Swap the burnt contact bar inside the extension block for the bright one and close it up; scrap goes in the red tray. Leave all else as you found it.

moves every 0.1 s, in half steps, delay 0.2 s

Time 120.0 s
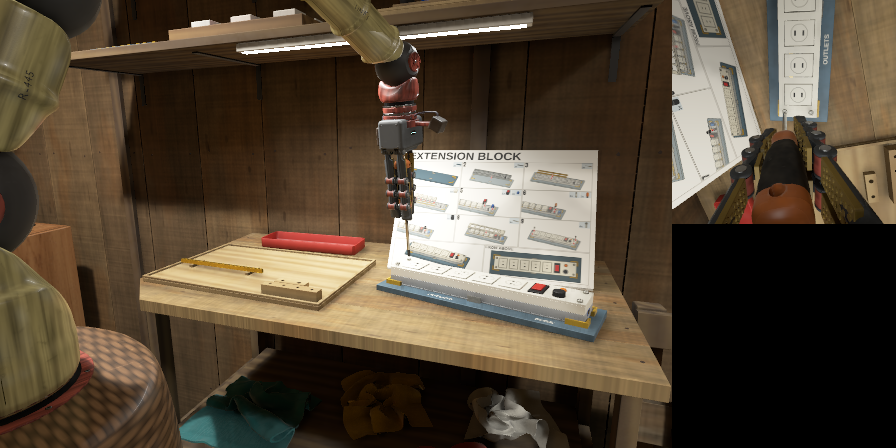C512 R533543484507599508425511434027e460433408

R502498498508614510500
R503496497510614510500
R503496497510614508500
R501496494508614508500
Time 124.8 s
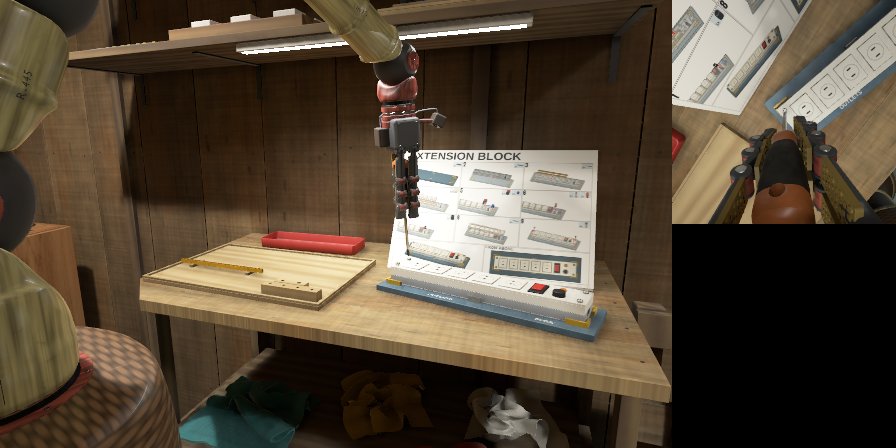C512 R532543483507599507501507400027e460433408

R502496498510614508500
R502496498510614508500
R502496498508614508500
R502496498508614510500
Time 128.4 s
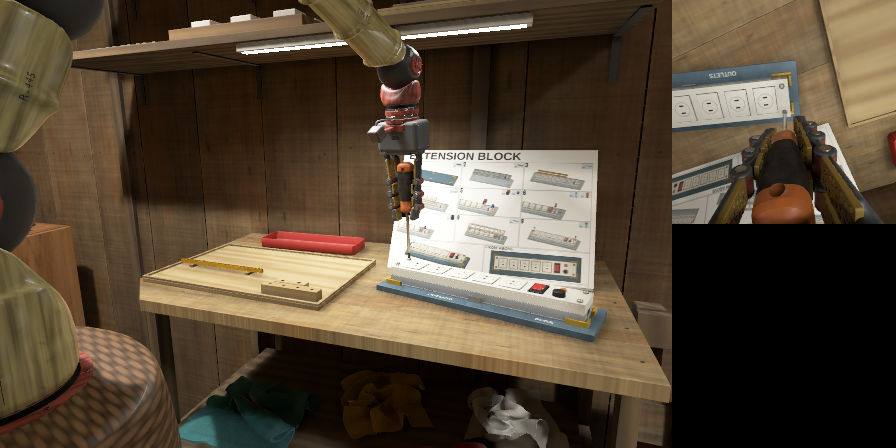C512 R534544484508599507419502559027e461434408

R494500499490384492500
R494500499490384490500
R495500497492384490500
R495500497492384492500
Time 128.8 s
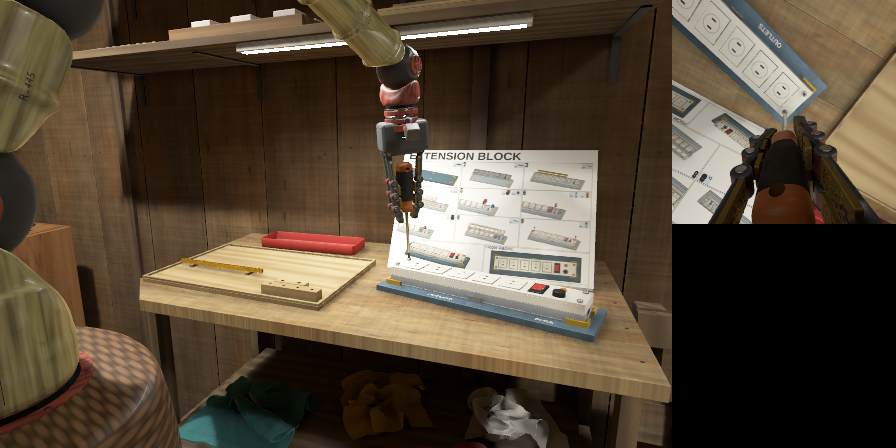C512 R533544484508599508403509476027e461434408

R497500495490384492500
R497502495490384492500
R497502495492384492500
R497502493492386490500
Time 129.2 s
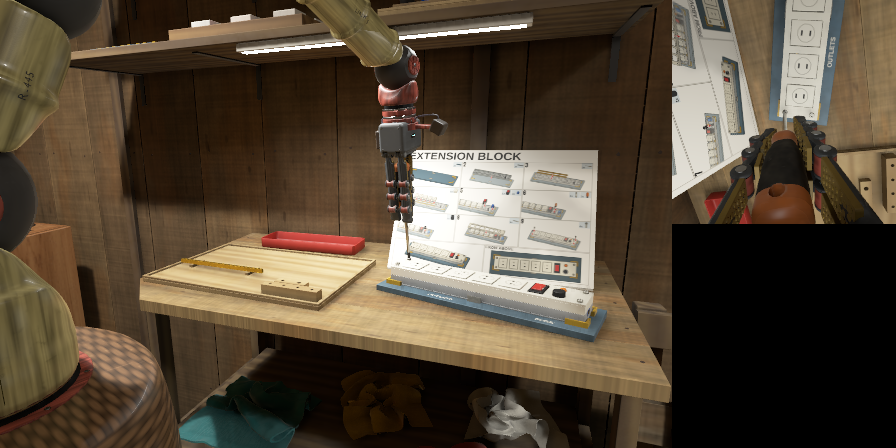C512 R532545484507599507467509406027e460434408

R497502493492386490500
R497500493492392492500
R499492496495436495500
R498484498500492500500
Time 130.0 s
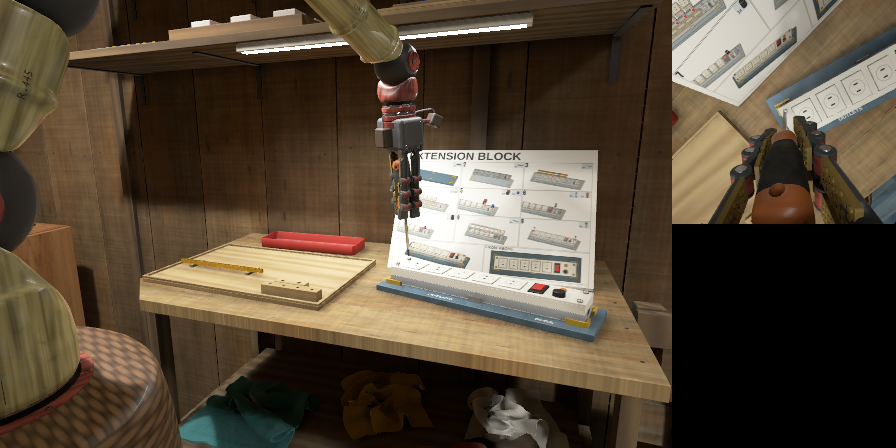C512 R532543483507599508523506403027e459433407

R502496500508614508500
R502496500508614508500
R502496498510614508500
R502496498510614508500
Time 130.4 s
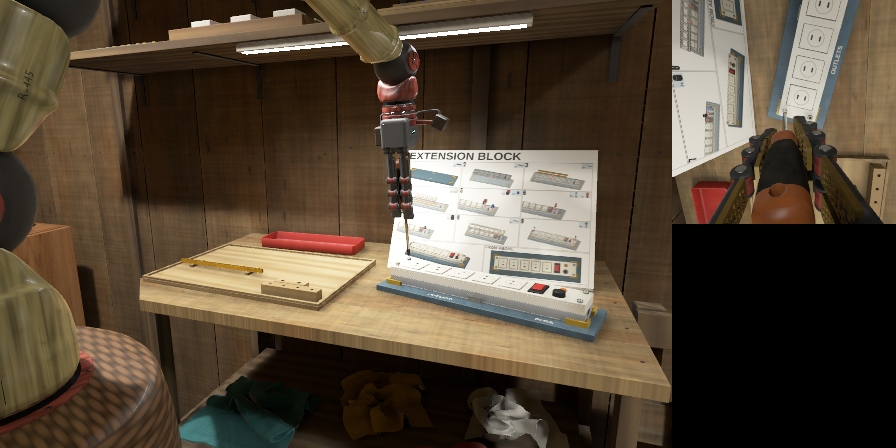C512 R532543484507599507441510420027e460433408

R503496497508614510500
R503496497508614510500
R503498497508614508500
R503498495508614508500
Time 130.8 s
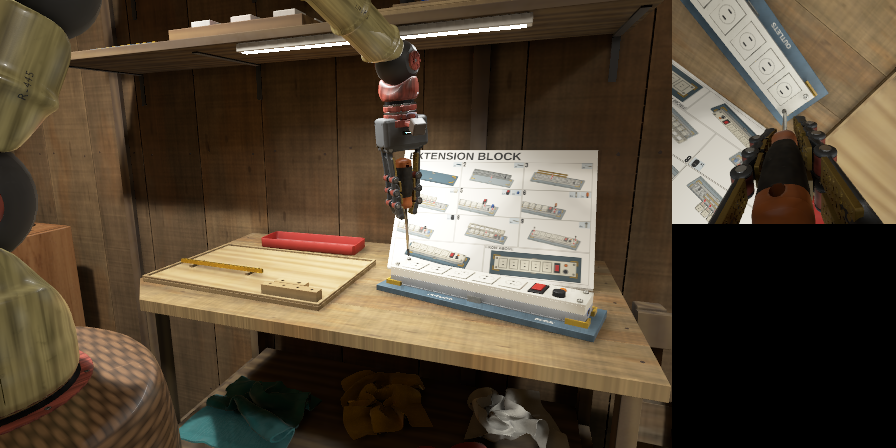C512 R533543484507599507401508493027e460433408

R501496494510614508500
R501496494510614508500
R499496494508614510500
R499496494508614510500
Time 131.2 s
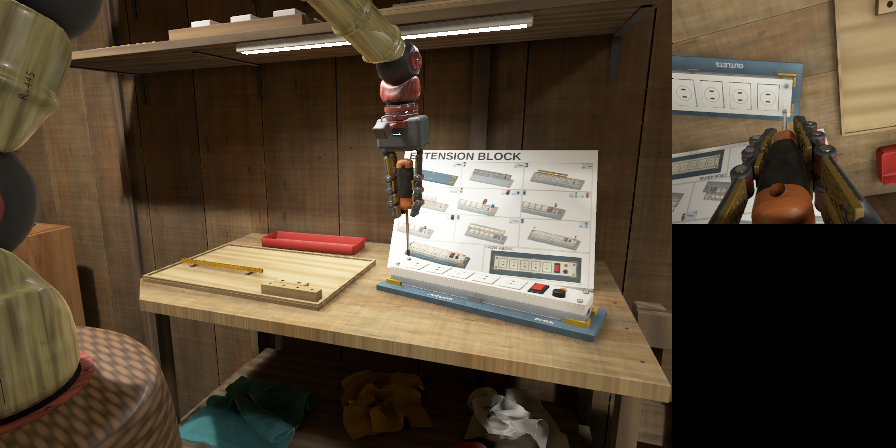C512 R534543483508599508430500571027e460433408

R499498494510614508500
R499498494510614508500
R497496493508614508500
R497494495508616508500
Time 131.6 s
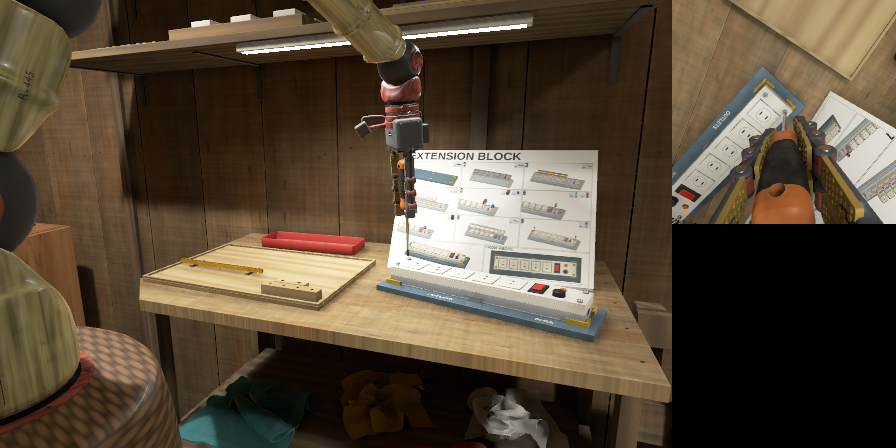C512 R534543482507599507497493600027e460433407

R495496497508616508500
R495496497508606508500
R497496497507566506500
hold
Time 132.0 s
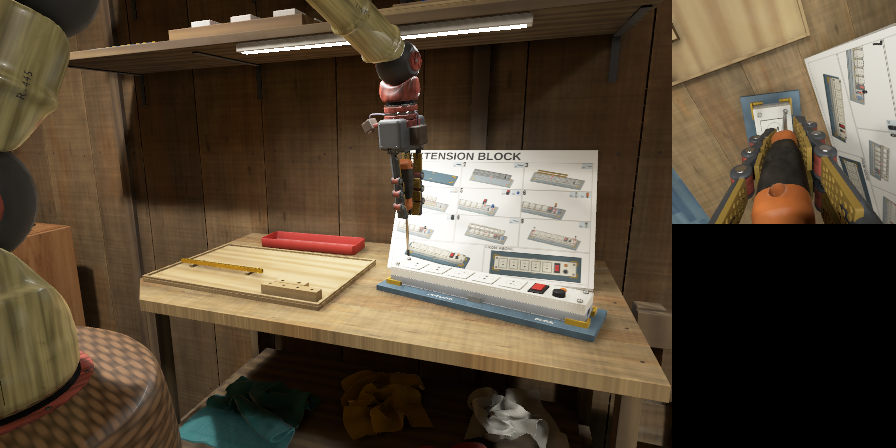C512 R533543482507599507580490560027e460433407

R500496498500504500500
hold
hold
R500504498
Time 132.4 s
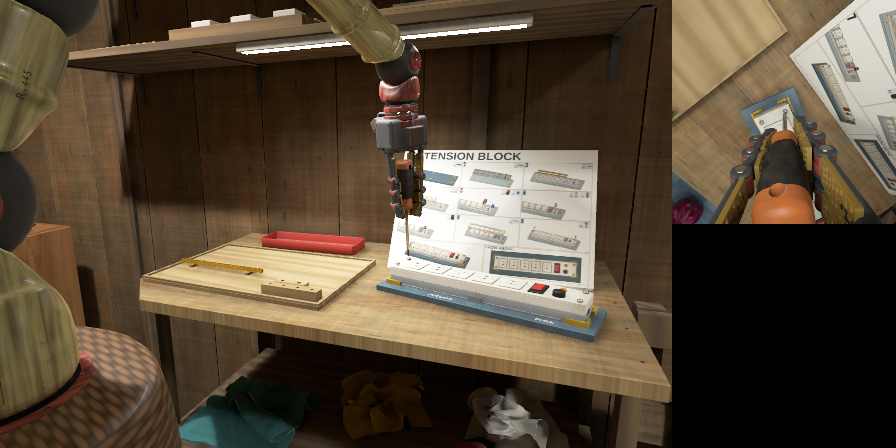C512 R533543482507599507586490551027e460433407

R500510498500492500500
R502508498497452497500
R502502498493410494500
R502500500492388492500
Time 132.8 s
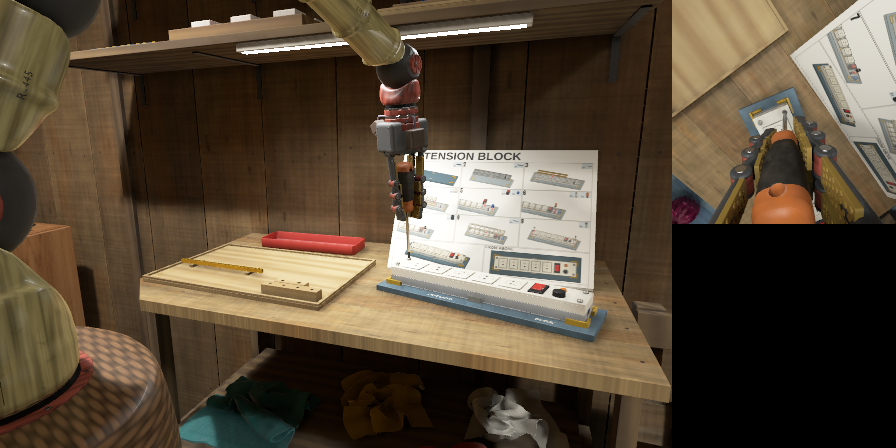C512 R533545482507599507577490563027e460434408

R502500500492384492500
R500500502492384492500
R500500502492384492500
R498500502492384492500
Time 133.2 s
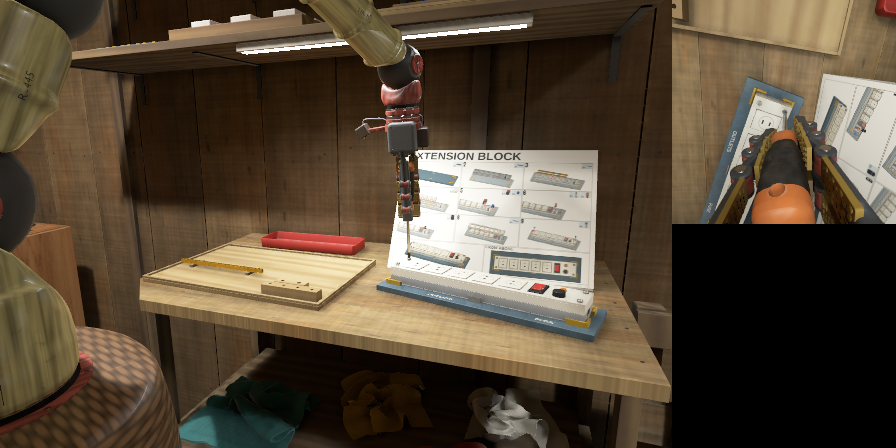C512 R534544483508599507503493600027e461434408

R498500502492384492500
R496500501492384492500
R496500501492384492500
R496500501492384492500
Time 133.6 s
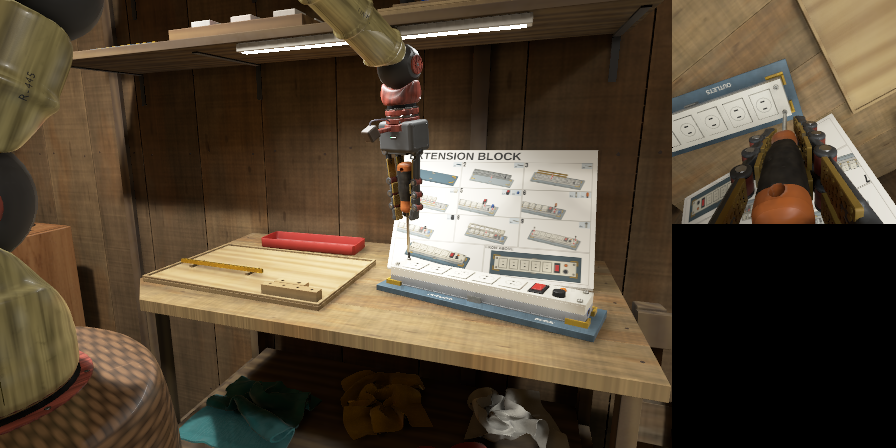C512 R534544484508599507426501567027e461434408

R494500499492384492500
R494500499492384492500
R494500499492384492500
R495500497492384492500
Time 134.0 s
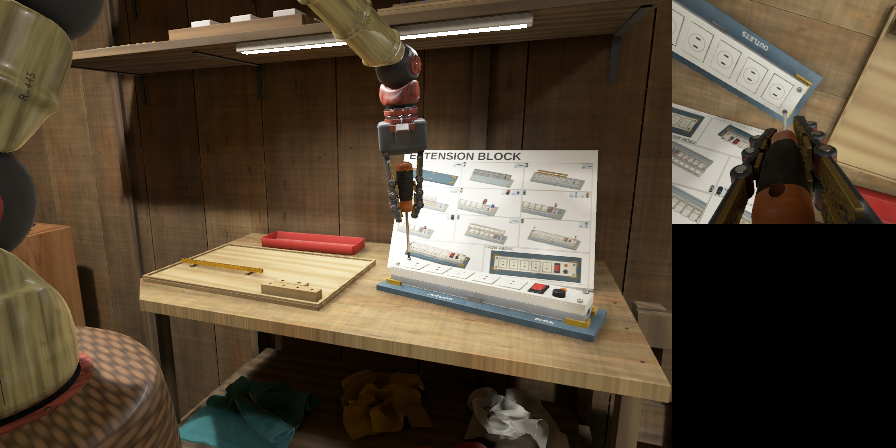C512 R533544484508599508401509486027e460434408

R495500497492384492500
R495500495492386492500
R495500495492386492500
R495500493492384490500
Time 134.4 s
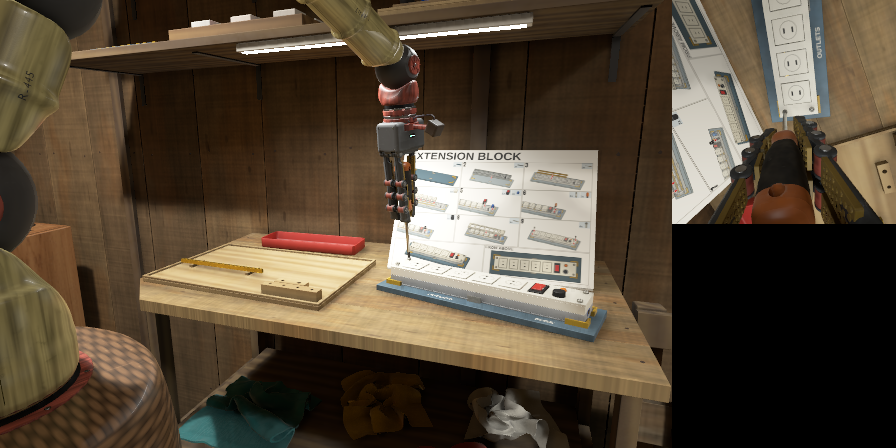C512 R532544484507599508447510416027e460434408

R495500493492384490500
R497500493490384492500
R499500494490394492500
R499492496495438497500
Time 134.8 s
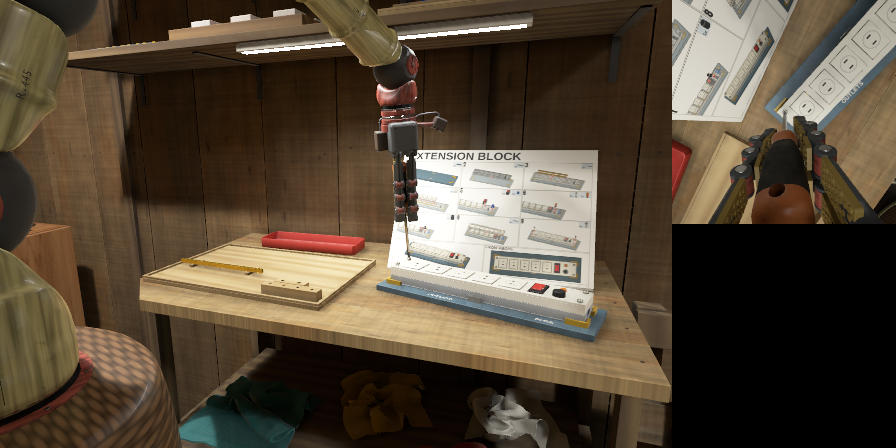C512 R532544483507599508531505405027e460433408

R497484495500492500500
R498482498505550503500
R498488500507592508500
R500494502508610510500
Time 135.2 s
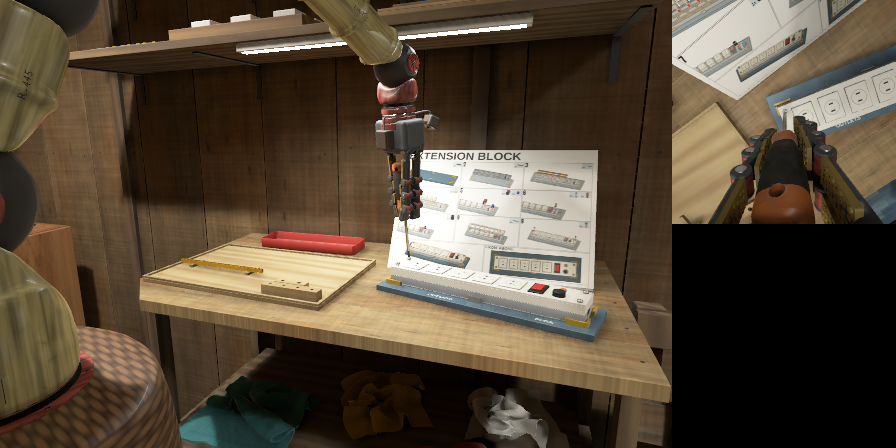C512 R532543483507599508549503413027e459433407

R502498502508614508500
R502496502508614508500
R502496500508614508500
R504494499508614508500
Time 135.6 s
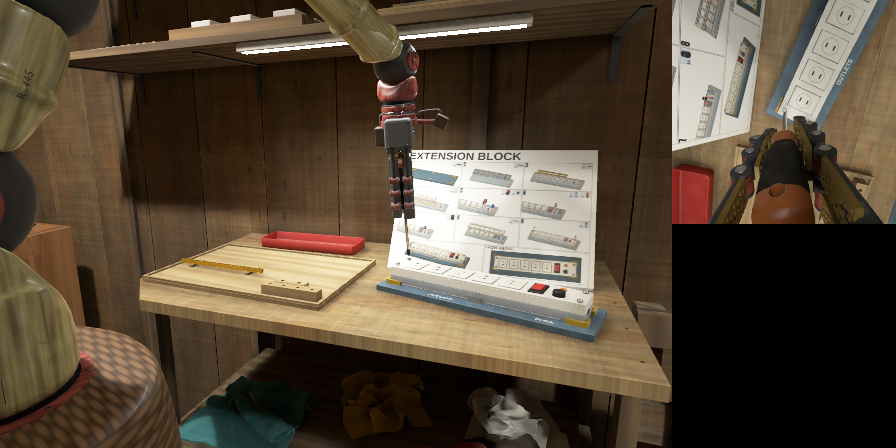C512 R532543484507599507459510409027e459433408

R504496499510614508500
R502496498510614508500
R503498497508614510500
R503496497508614510500
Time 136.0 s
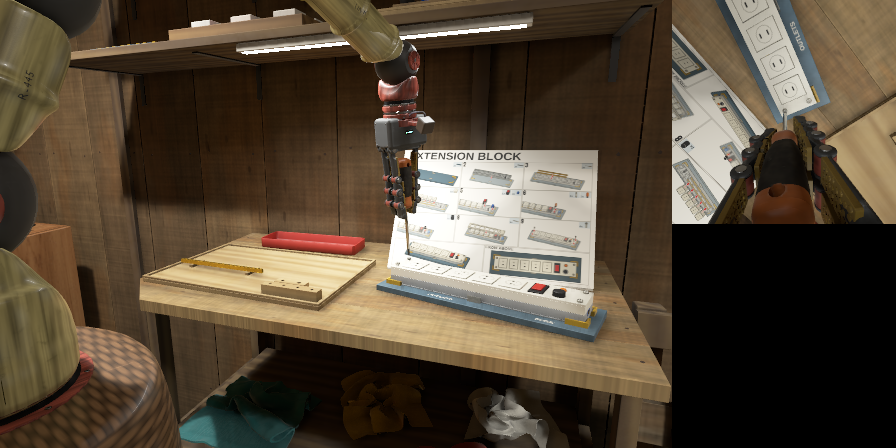C512 R533542484508599508404509472027e460433408

R503496495508614508500
R503496495508614508500
R501496494510614508500
R501496494510614508500
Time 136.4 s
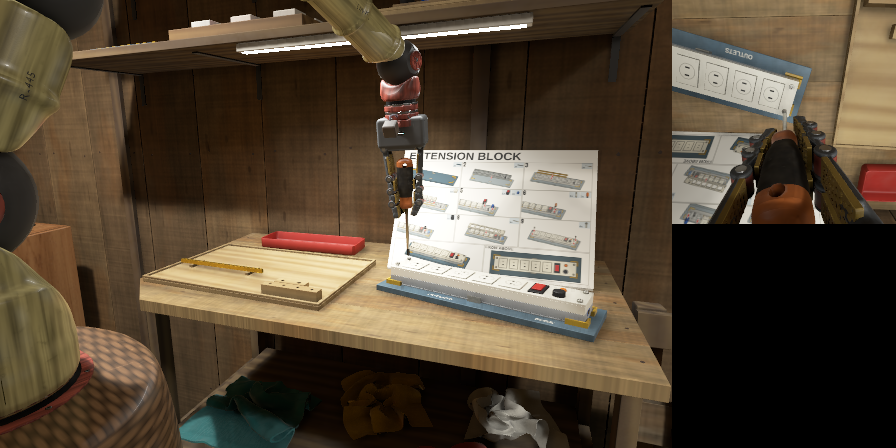C512 R534542484507599507416502554027e460434408

R499496494508614508500
R497498493508614510500
R497498493510614510500
R497498493510614508500
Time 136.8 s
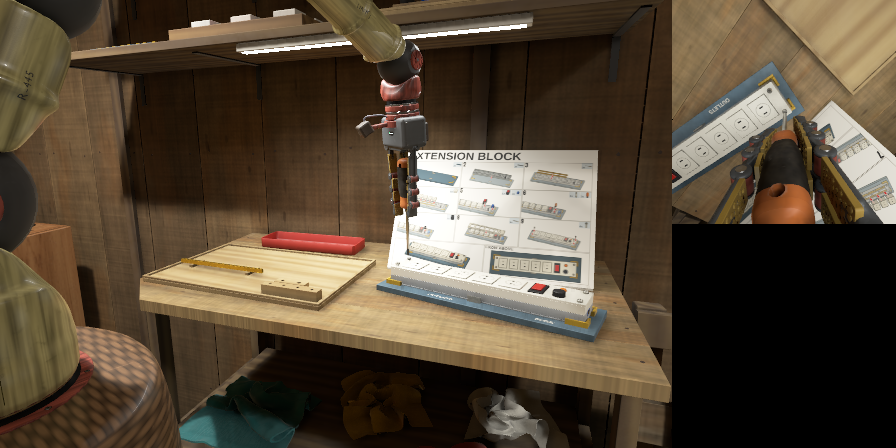C512 R534543483507599507487494599027e460433408

R497496493508614508500
R497496495508614508500
R497496497508606508500
R497496497505568505500
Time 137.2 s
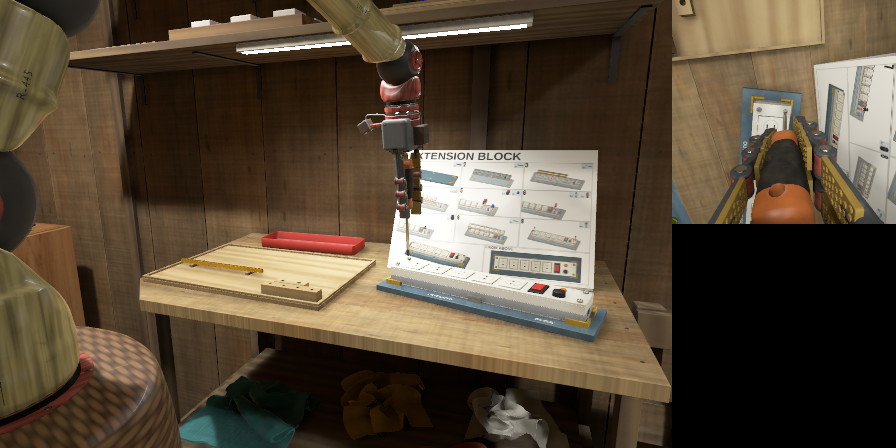C512 R533543482507599507566490574027e460433407

hold
hold
hold
R500504498
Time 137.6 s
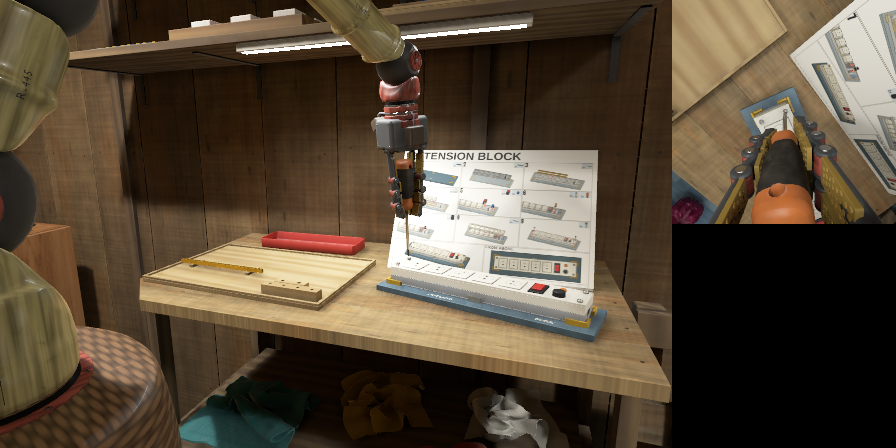C512 R533543482507599507585490551027e460433407

R500512498500494500500
R502510498497454497500
R502500498493408494500
R502500500492388492500
R502500500492386492500
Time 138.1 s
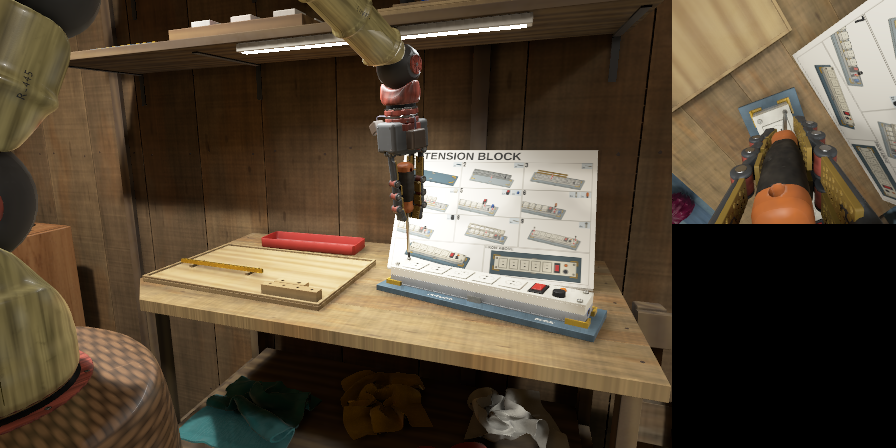C512 R534544482507599507571490570027e461434408

R500500500492384492500
R500500502492384492500
R500500502492384492500
R498500502492384492500
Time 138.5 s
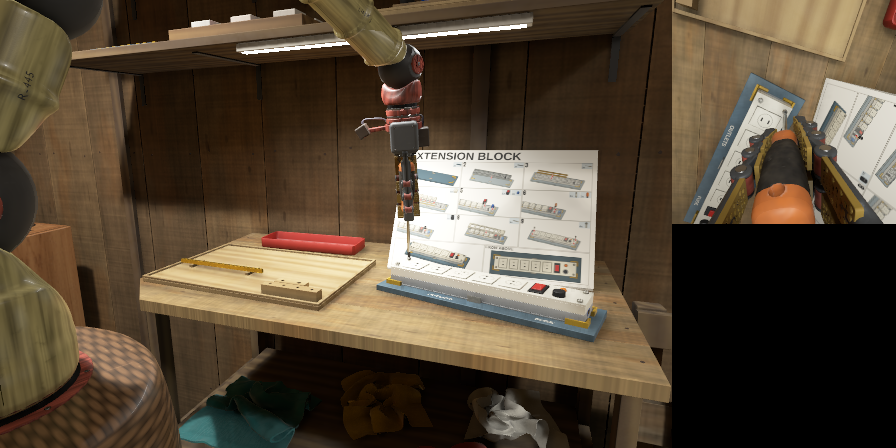C512 R534544483508599507503493600027e461434408

R498500502492384492500
R496500501492386492500
R496500501492386492500
R494500501492384490500
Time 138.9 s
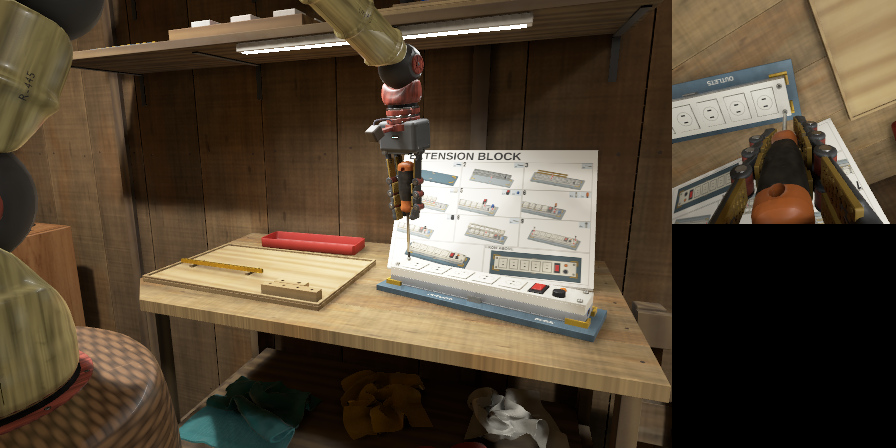C512 R534544484507599508419502558027e461434408

R494500501492384490500
R494500499490384492500
R494500499490384492500
R495500497492384492500
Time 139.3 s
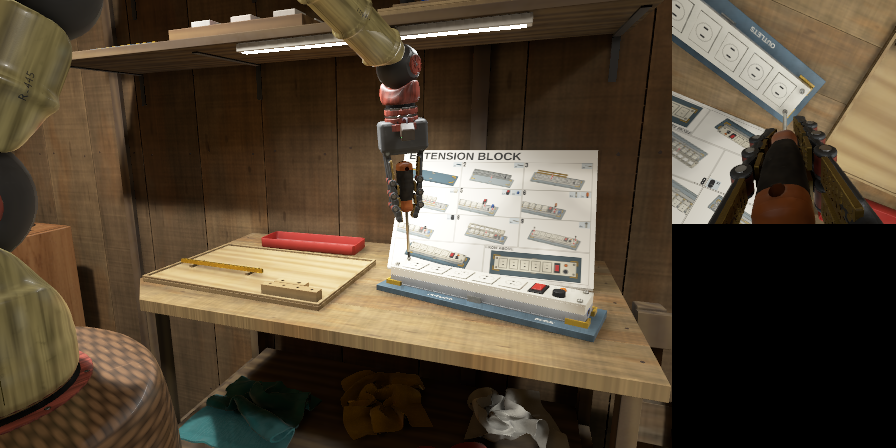C512 R533544484508599508403509476027e461434409

R495500495492384492500
R495500495492386492500
R495500493492386490500
R495500493492384490500
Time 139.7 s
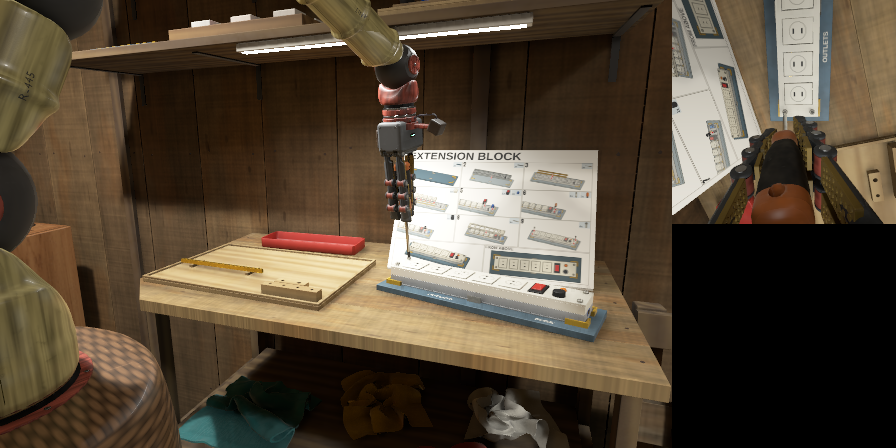C512 R532544484507599507457510410027e460434409

R497500493492384492500
R499498494492394492500
R499492496495438497500
R499484496500492500500
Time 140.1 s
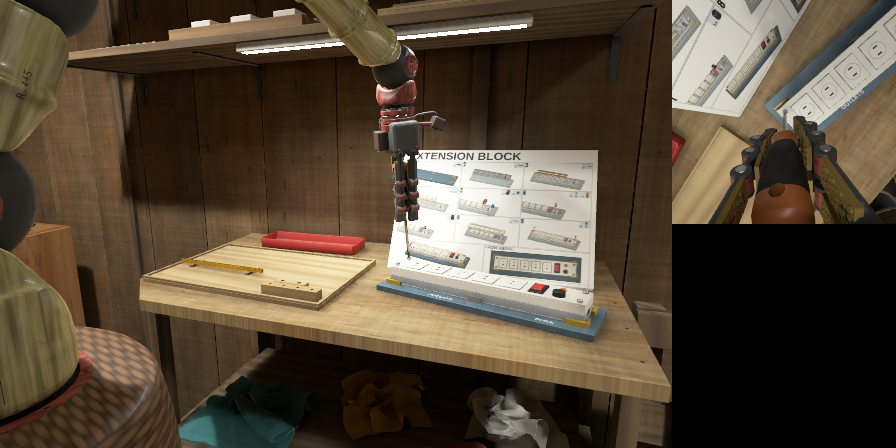C512 R532544483507599507540504409027e460433408

R498482498505550503500
R498488500509592506500
R500494502508610508500
R502496502508614510500
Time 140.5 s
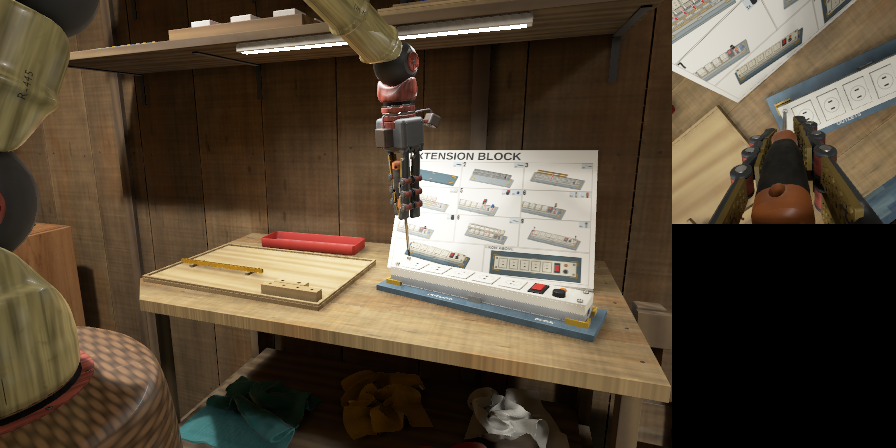C512 R532542483507599508532505405027e459433407

R503496503508614510500
R504496501508614508500
R502496498508614508500
R502496498510614508500
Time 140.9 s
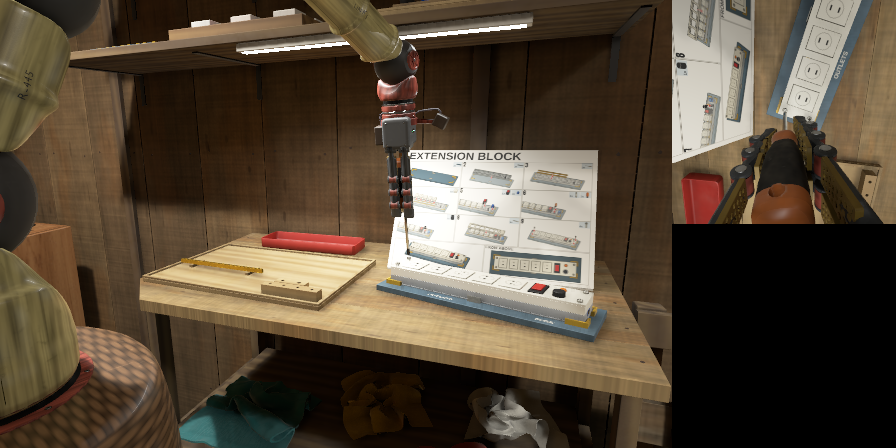C512 R532542484507600507450510414027e460433408

R505496497510614508500
R505498497508614508500
R503498495508614508500
R503496495508614508500
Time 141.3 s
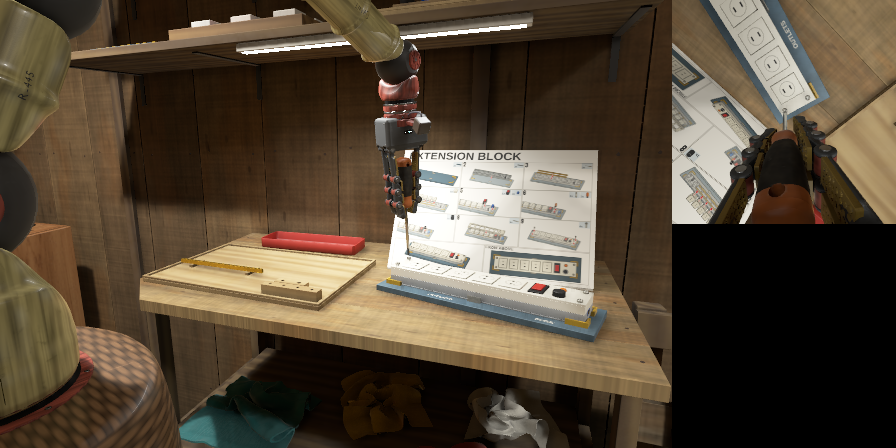C512 R533542484507599508402509483027e460434408

R501494494510614508500
R501496494510614510500
R500498492508614510500
R500498492508614510500
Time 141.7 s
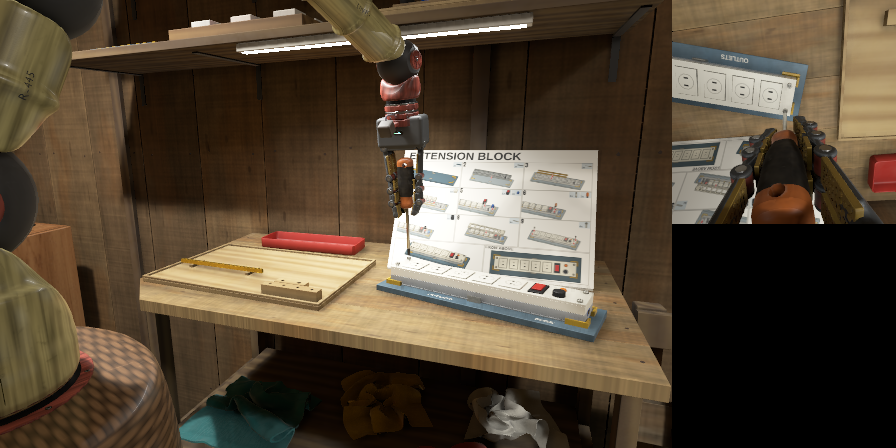C512 R534542484508599508423501563027e460433408

R499496494508614508500
R497496493508614508500
R495496495510614508500
R495498495510614508500
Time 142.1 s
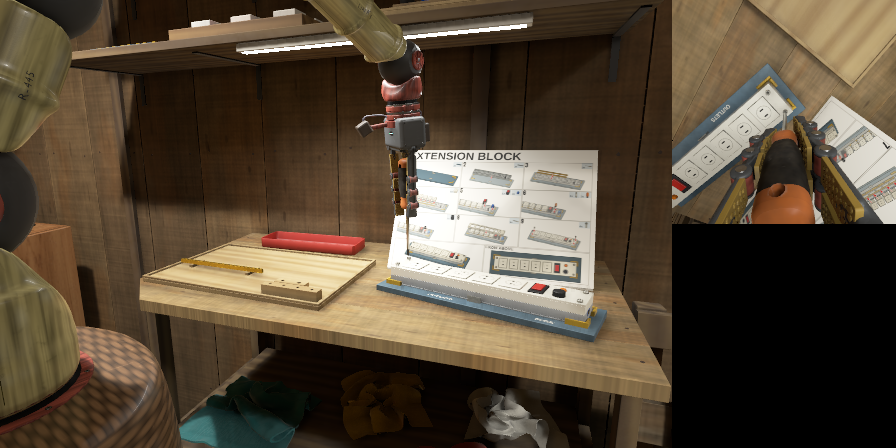C512 R534542482507599507497493600027e460433407

R497496495508614508500
R497496495508606508500
R497496497505568505500
hold
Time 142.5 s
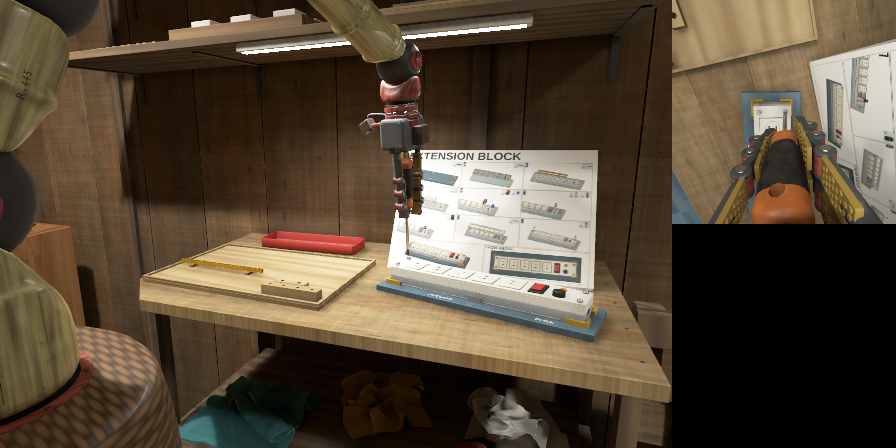C512 R533543482507599507574490567027e460433407

hold
hold
R500504498
R500510500500494500500
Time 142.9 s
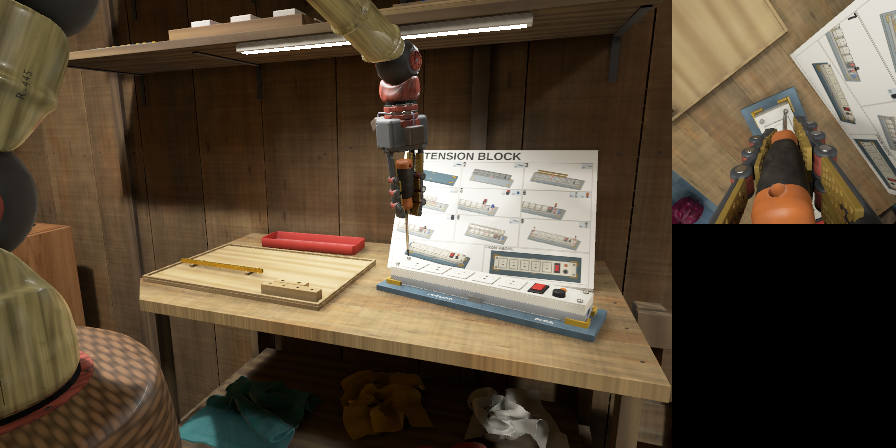C512 R533543482507600507585490551027e460433407

R502508500497454495500
R502502498493408494500
R502500500492388492500
R502500500492386492500
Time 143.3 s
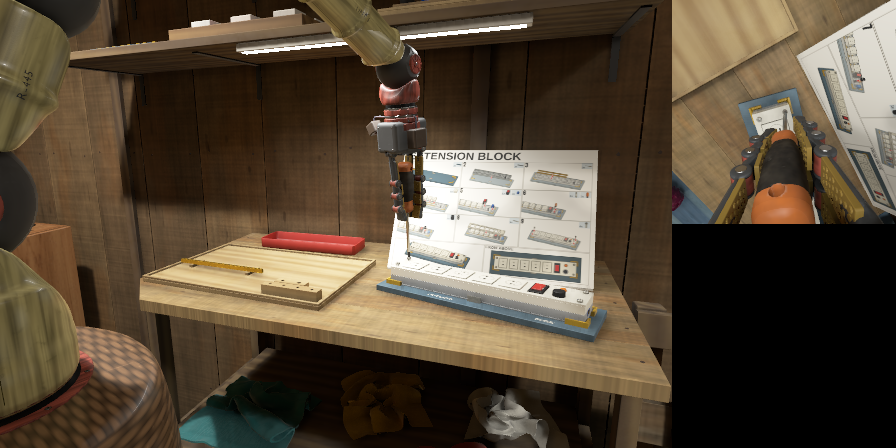C512 R534544482508599507563490577027e460434408

R502500502492384492500
R502500502492384492500
R500500502492384492500
R498500502492384492500
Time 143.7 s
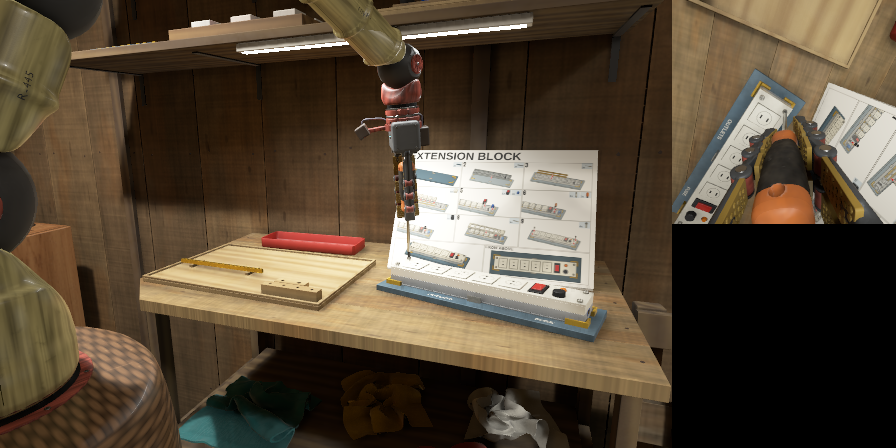C512 R534544483508599507481494598027e461434408

R498500502492384492500
R496500501492386492500
R496500501492386492500
R494500501492384492500
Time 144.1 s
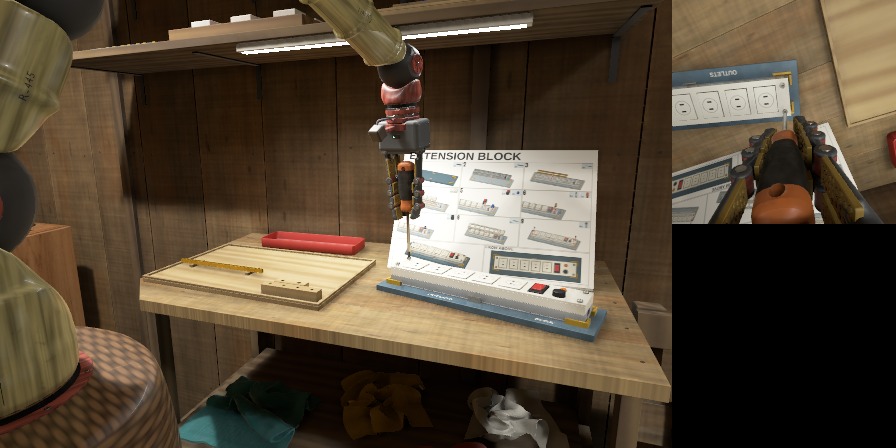C512 R534544484508599508413503549027e461434408

R494500501492384492500
R494500499492384492500
R494500499492384492500
R495500497492384490500
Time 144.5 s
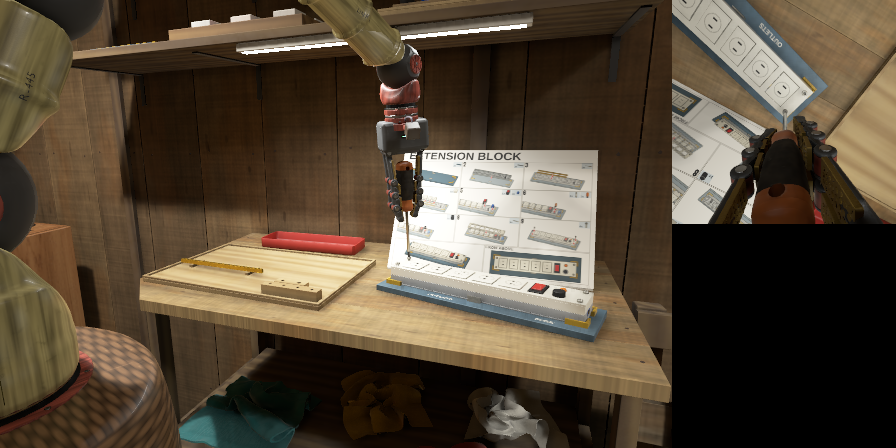C512 R533544484507599508407509465027e461434409

R493500496492384490500
R495500495492386490500
R495500495492386492500
R497500493492384492500
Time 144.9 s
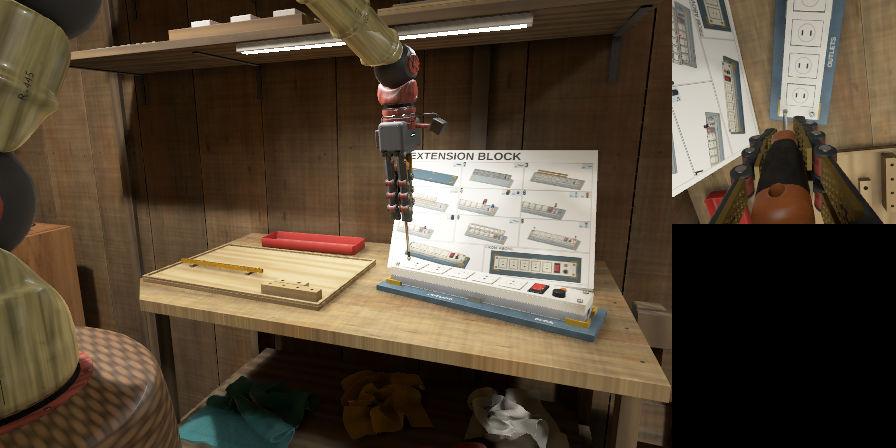C512 R532544484508599507467509406027e460434408

R497500493492384492500
R497500493493394492500
R499492496497438495500
R498484498500490500500
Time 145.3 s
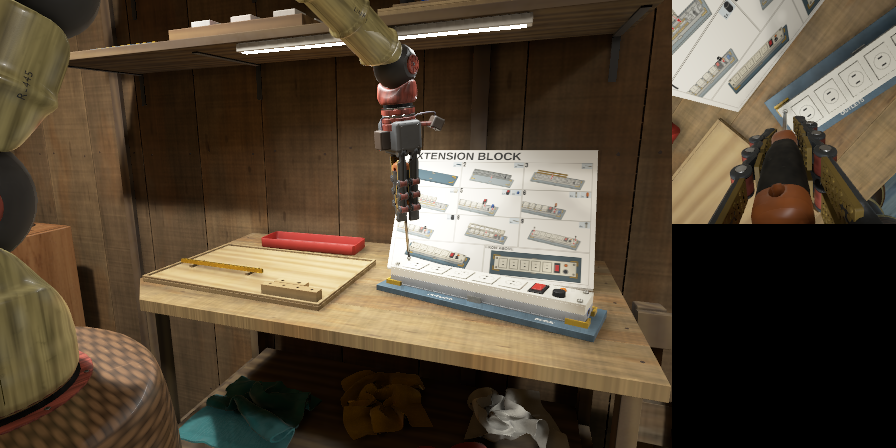C512 R532544483507599507548503413027e460433408

R498482500503546503500
R498488500507586506500
R500494500508602508500
R502496500508604508500
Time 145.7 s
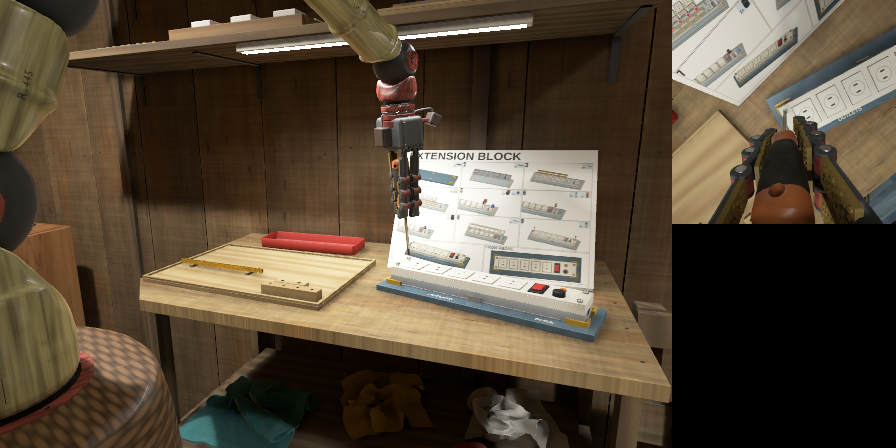C512 R532542483507599507534504406027e459433407

R504496501508604508500
R502496500508604508500
R502496500508606508500
R502496498508606508500
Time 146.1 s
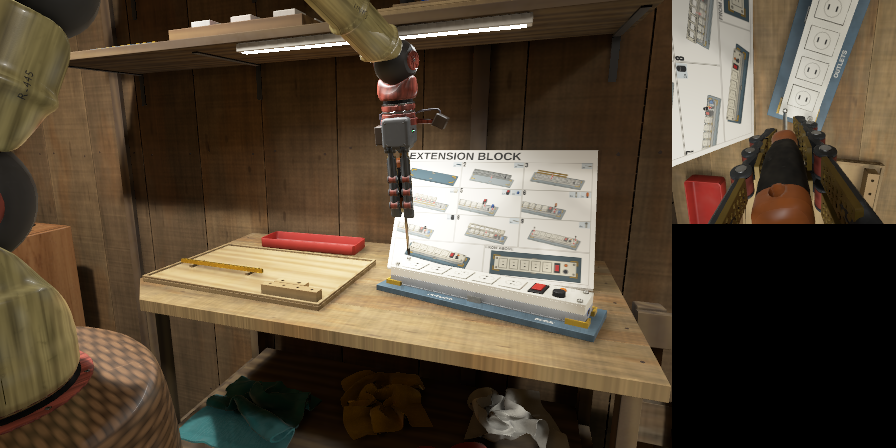C512 R532542484507599507458510410027e459433408

R504496499508604508500
R505496497508604508500
R503498497508606508500
R503496495508606508500
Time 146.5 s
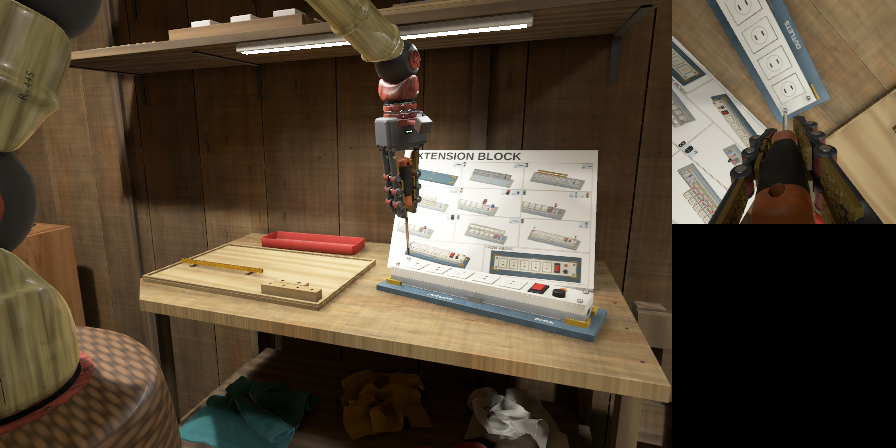C512 R533542484507599508406509467027e460433408

R503496495508604508500
R503496495508604508500
R501498494508606508500
R499496494508598508500
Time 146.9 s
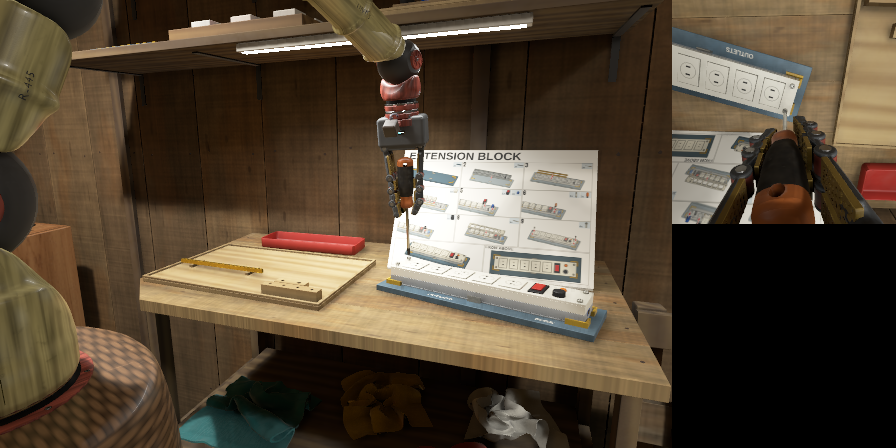C512 R534542484508599508415502553027e460434408

R499496496505560505500
R499496496502522502500
hold
hold
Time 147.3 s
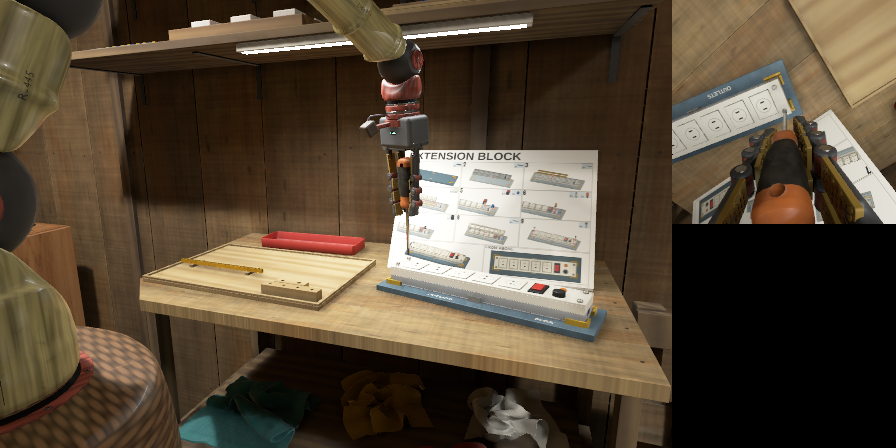C512 R534542483507599507449497586027e460433408

R500504498
R500510498500492500500
R500508500497452495500
R498502502493410492500
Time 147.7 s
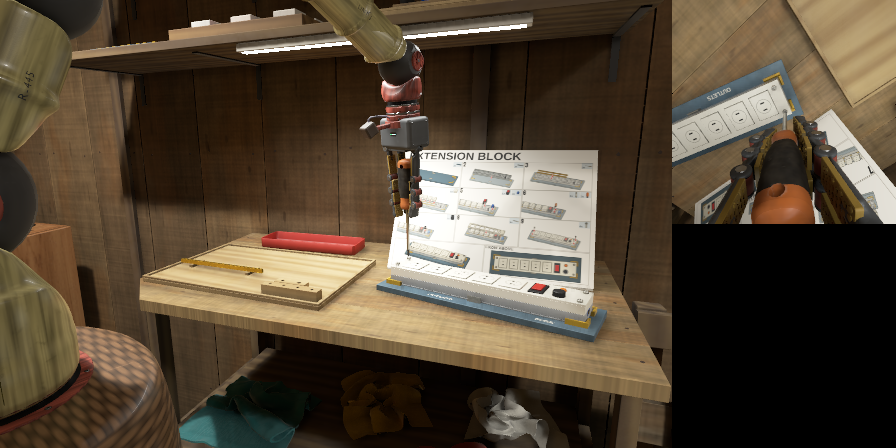C512 R534544483507599508447498585027e461434408

R496500501492390492500
R496500501490386492500
R496500501490386492500
R494500501490386492500
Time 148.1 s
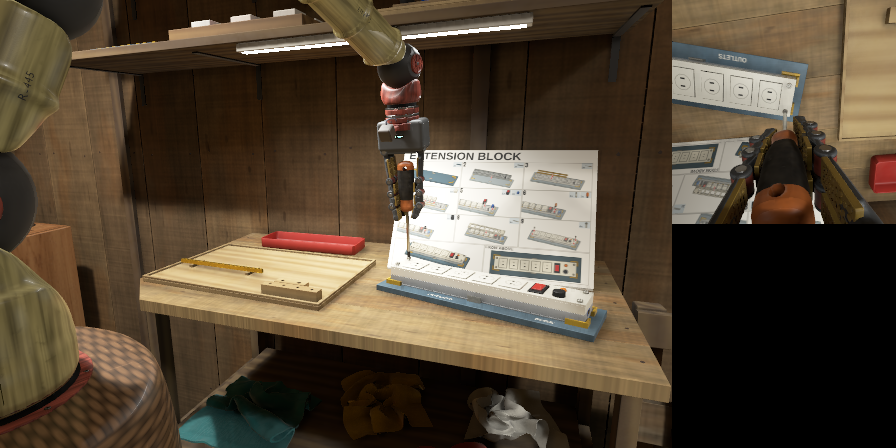C512 R534544484508599508403505526027e461434408

R494500499492384492500
R495500497492384492500
R495500495492386492500
R495500495492386490500
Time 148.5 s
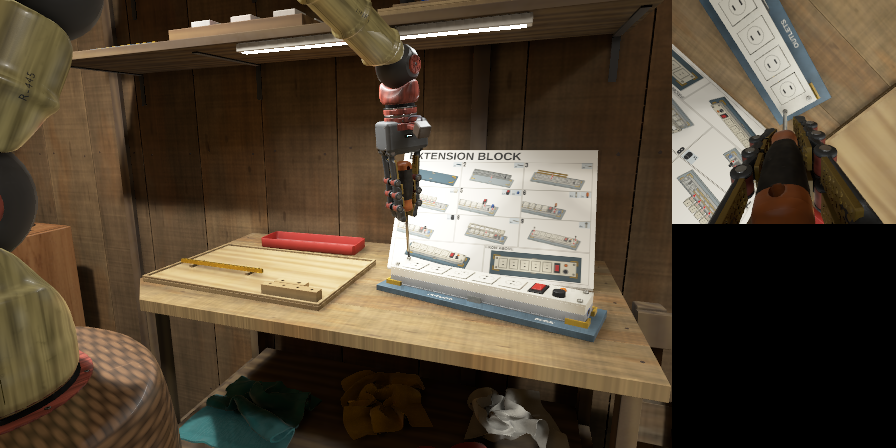C512 R533544484507599508419510443027e461434408

R495500495492384490500
R495500495492392492500
R497500495495434495500
R499500496498476498500
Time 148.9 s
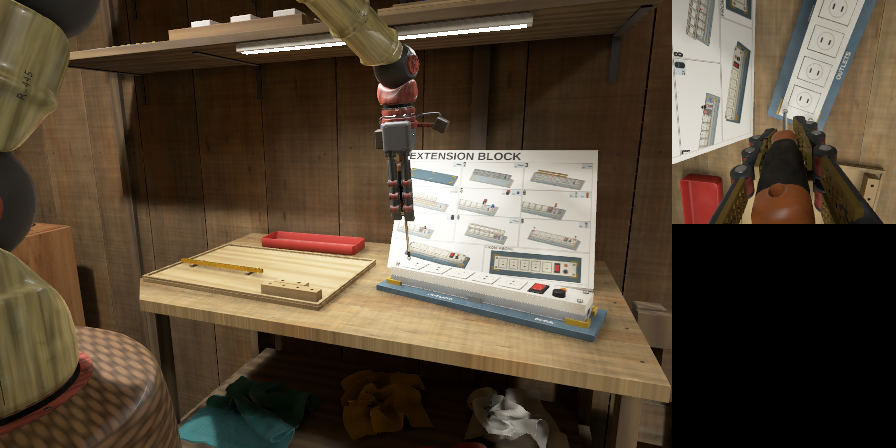C512 R532544484507599508489509401027e460434408

hold
hold
R498494498
R498488498
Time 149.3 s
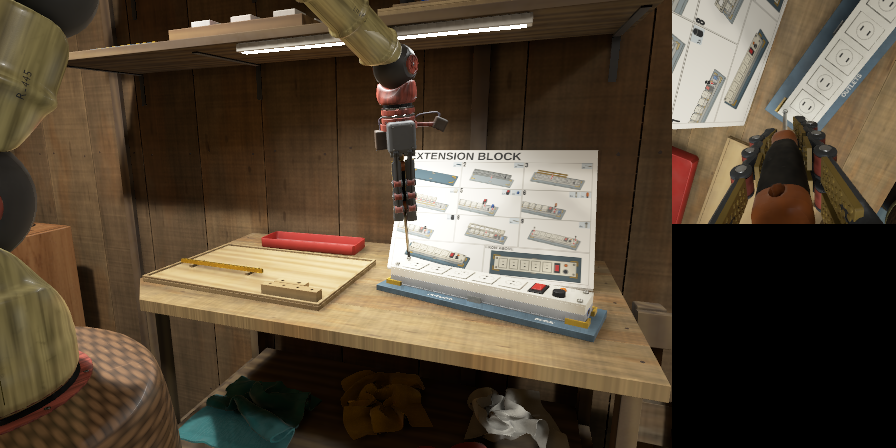C512 R532544484507599508500508400027e460433408

R498484498
R501486494500508502500
R516492485501538504500
R531496478505572505500
